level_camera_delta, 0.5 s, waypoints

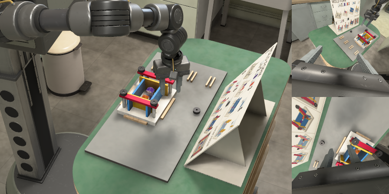R 76 1099 1207, -1 100 0, -97 -1 -24, 43. L 173 951 1704, 22 59 -78, -96 0 -28, 110. Base. Camera 1246, 0 68 73, 100 1 0

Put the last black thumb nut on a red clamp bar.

R551526513501386499500 L500500500 B500500500
